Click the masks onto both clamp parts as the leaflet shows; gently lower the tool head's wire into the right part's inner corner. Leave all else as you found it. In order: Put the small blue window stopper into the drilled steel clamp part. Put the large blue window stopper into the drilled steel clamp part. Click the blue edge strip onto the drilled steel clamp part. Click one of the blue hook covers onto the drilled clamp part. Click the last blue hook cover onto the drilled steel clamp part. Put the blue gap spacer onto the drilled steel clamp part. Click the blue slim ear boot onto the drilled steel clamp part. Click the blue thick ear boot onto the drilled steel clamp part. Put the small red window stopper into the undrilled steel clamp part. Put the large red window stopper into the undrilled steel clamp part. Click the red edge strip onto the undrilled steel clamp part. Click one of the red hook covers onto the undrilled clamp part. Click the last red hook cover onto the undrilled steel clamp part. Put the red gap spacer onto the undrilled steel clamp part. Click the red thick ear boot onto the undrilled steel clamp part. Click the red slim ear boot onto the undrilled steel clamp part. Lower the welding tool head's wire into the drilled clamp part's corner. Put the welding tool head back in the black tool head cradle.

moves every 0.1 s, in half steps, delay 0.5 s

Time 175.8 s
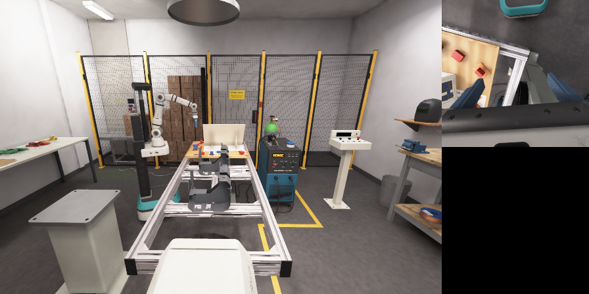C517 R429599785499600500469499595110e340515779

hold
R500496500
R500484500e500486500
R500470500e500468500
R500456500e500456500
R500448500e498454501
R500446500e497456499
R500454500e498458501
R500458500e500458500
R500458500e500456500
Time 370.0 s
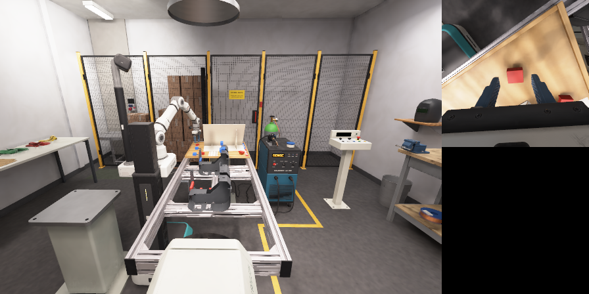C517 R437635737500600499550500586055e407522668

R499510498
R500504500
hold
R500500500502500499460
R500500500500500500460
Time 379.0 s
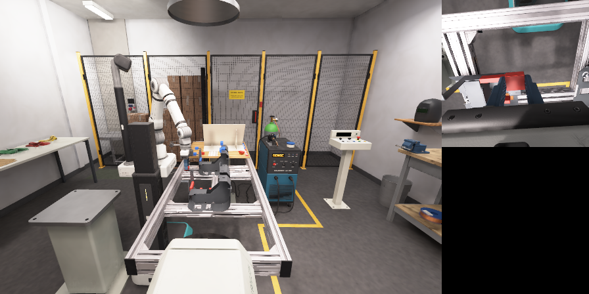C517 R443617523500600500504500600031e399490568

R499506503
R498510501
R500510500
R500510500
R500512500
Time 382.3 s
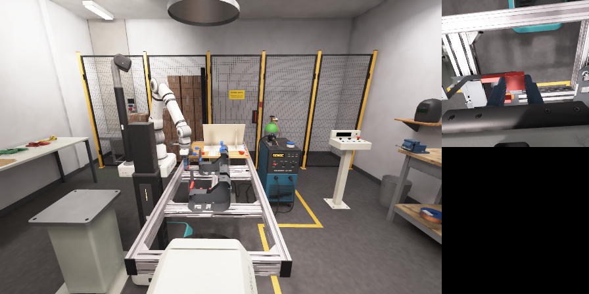C517 R443616522500600501505499600031e399490568

R500514500
R500516500
R500520500
R496524502
R500500500500500500500
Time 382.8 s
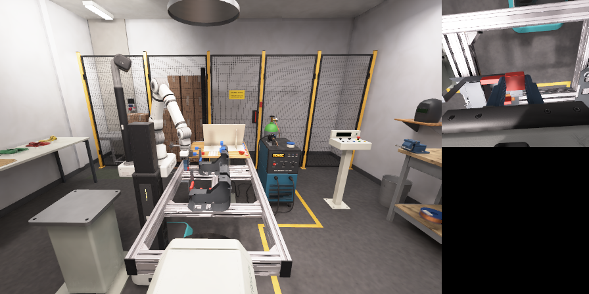C517 R443618522500600500505500600031e400490567

R498500501
hold
hold
hold
hold
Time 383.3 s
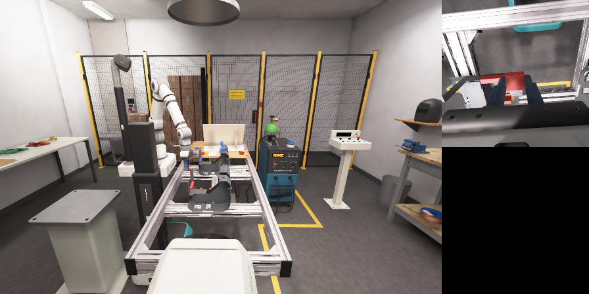C517 R443618522500600501505499600031e400490567

R496496502498500501500
R496494502
R496496502
R496498502
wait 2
R498500501500500500500
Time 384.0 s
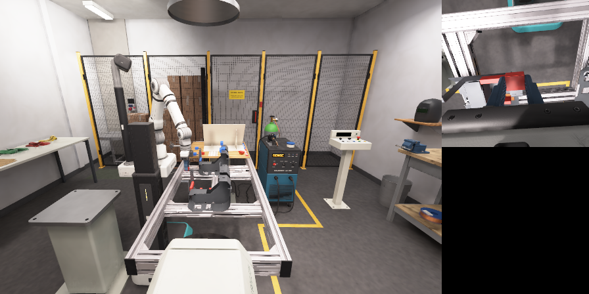C517 R443618522500600501505499600031e400490567

hold
hold
hold
R500500500500500500500
hold
hold
hold
R500500500500500500513
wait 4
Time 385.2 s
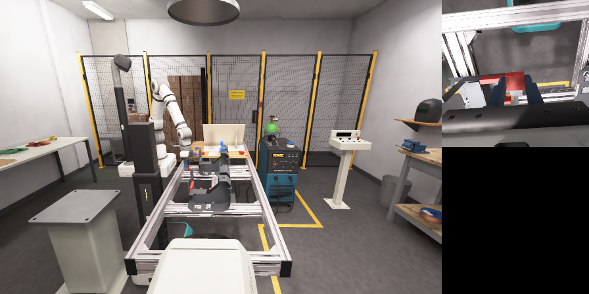C517 R443618522500600502505498600031e400490567

hold
R498486501498500501500
R496470506
R499454525497500499500
R502444547497498499500
R507444576500496500500
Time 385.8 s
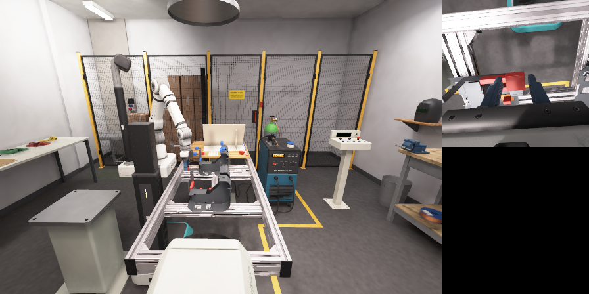C517 R443618522500600502505498600044e400490567

R509448595500492500511
R510456606500490500500
R511460608502488499500
R512464609503488501500
R512464609503488501500
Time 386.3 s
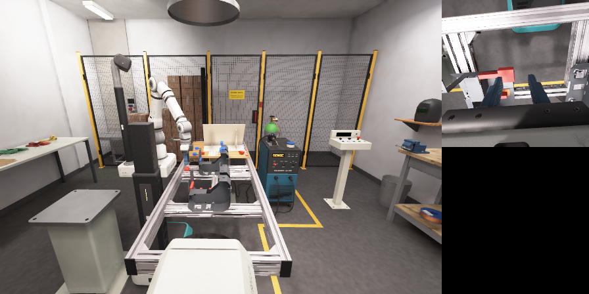C517 R443607531500600500504500600044e392486578

R510464610502486499500
R510462610502486499500
R510464610502486499500
R513464611503488501500
R513464611503488501500
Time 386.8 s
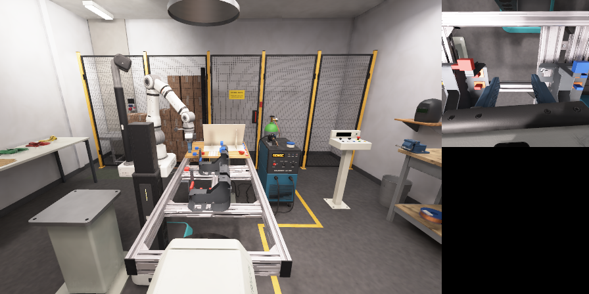C517 R446597559500600500494500600055e378483593

R513464611502486499500
R513466611502486499500
R513466611503488501500
R513466611503488501500
R513468613503486501500
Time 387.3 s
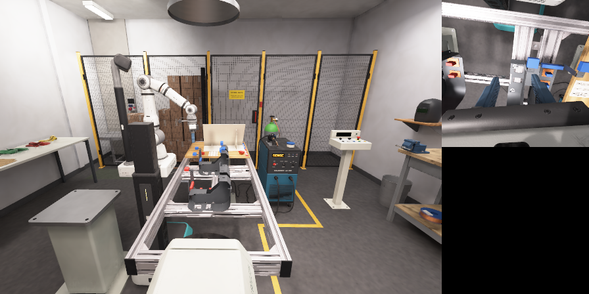C517 R448587587500600499482501598055e367483596

R513470613502486499500
R513470613502486499500
R513472613503488501500
R513474613503488501500
R514476615503486501500
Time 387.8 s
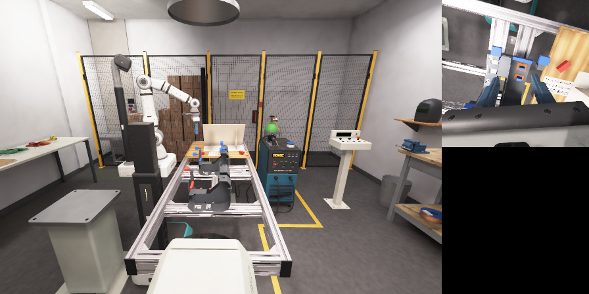C517 R450578616500600499471501596055e368483593

R514478615501486502500
R514480615500488500500
R515484617502488499500
R515488617503486501500
R515494617503486501500
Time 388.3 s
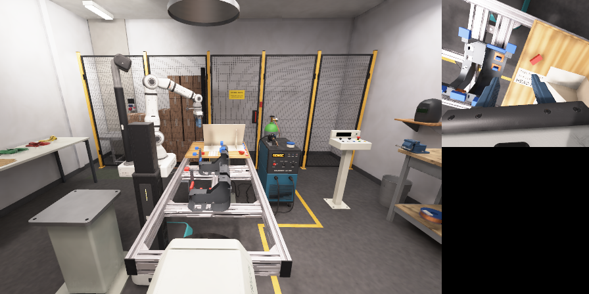C517 R453571645500600499460501591055e378483598

R515502617502486499500
R515508617500488500500
R516518614500488500500
R517530611503486501500
R517542607503486501500
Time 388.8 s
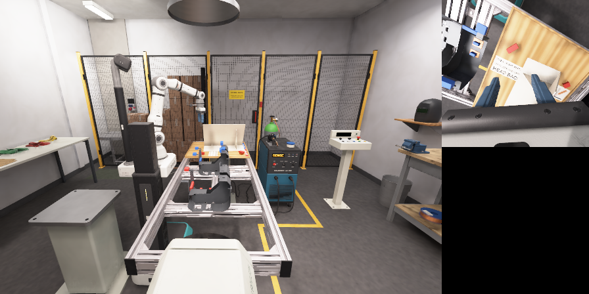C517 R456567674500600499449501586055e391486612

R515552601502488499500
R515564597502488499500
R517572592502486499500
R518578585500486500500
R515584579500488500500
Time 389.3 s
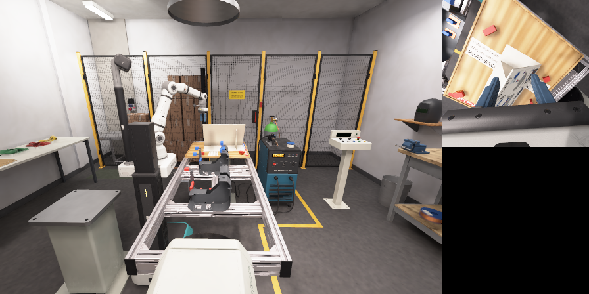C517 R460572703499600499439500579055e403494632

R514590573502488499500
R514594567502486499500
R514596562502486499500
R515600559500488500500
R515602555502490499500
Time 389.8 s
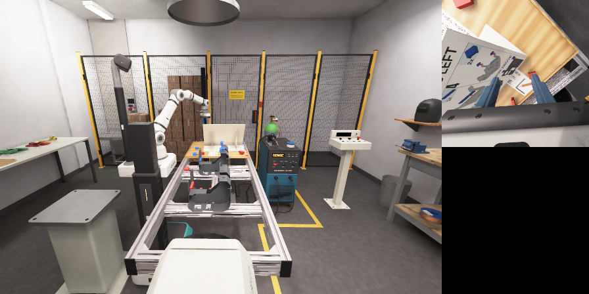C517 R463591726499600498431501572055e413510652

R512600550502492499500
R508588540502494499500
R507576530
R505554515
R503532505
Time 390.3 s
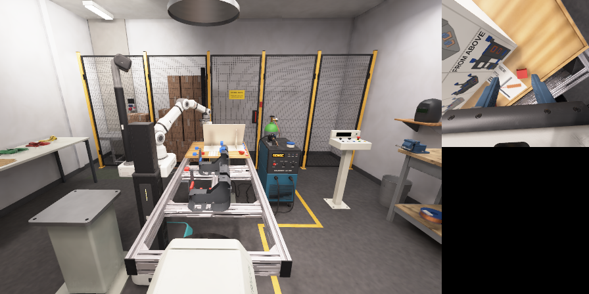C517 R466616743500600499423501564055e420530667

R500512500
R500504500500498500500
hold
R500500500500500500500
hold
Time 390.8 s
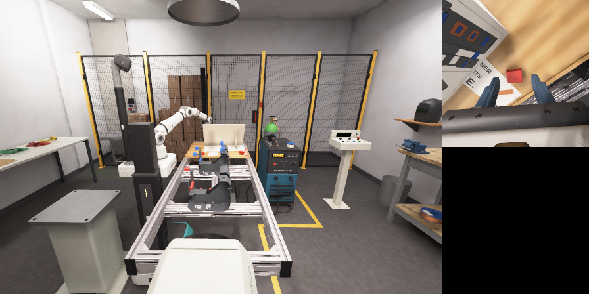C517 R467633749500600499422501562055e422544674

R503504501
R505510502
R508520503502498499500
R508526503
R505528502
R503526501
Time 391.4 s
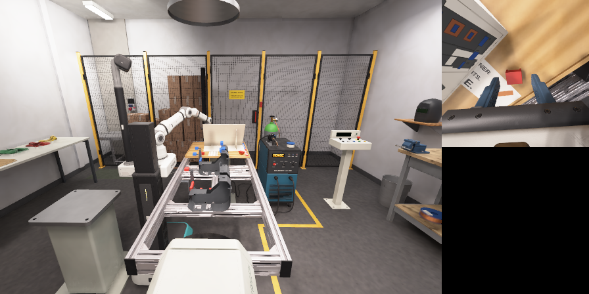C517 R467634749500600499421501562055e422545674

R500518500
R500508500
R500502500
hold
R499500498500500500460
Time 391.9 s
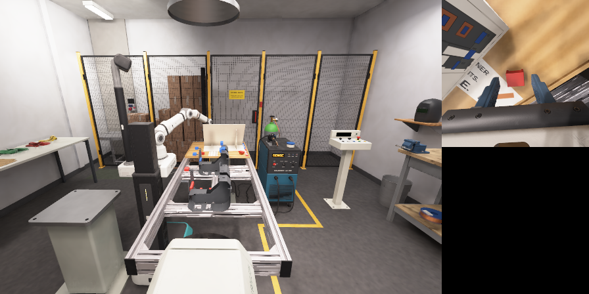C517 R469640750500600500421500561055e424549675

R499500498500500500460
R500500500500500500460
R500500500500500500460
R500500500500500500466
hold
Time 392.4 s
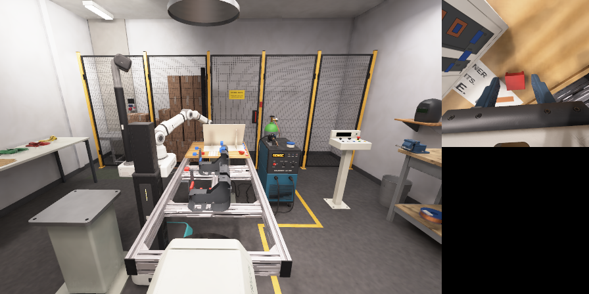C517 R469642750500600500421500561055e424550675

hold
hold
R499486498
R494470496
R475452485500502500500
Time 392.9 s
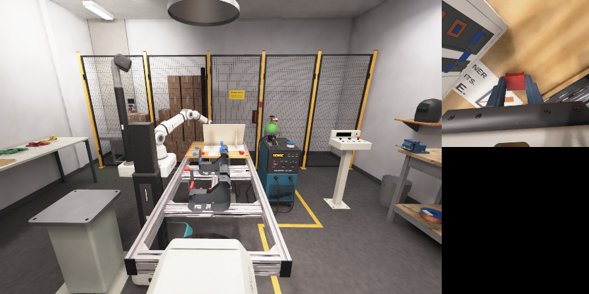C517 R469642750500600500421500561031e424550676

R456442472500508500500
R436438457501518502500
R426442446501528502500
R427452444500534500500
R436458444500538500500
R445464440499540503500
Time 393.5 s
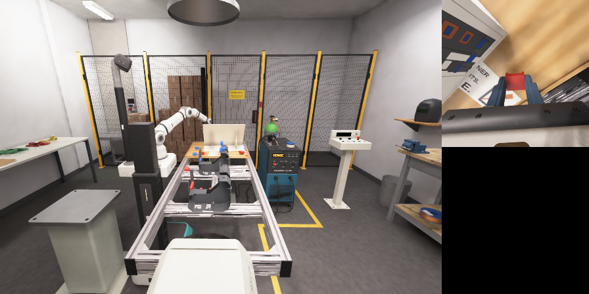C517 R464634747501600500422500563031e421539673

R451466434499540503500
R456468430499538503500
R461470427500538500500
R468472422500540500500
R475474419498540501500
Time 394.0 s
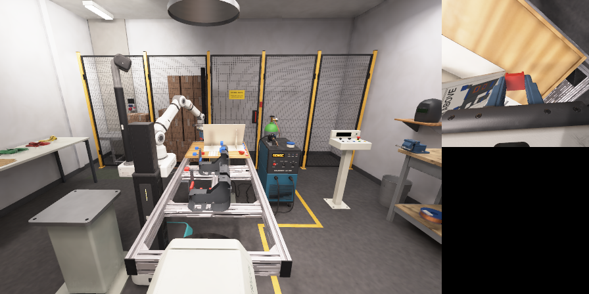C517 R447621733501600501445500583031e410516661

R481476416499540503500
R482478415500538500500
R487480416500538500500
R490482414498540501500
R495484414498540501500
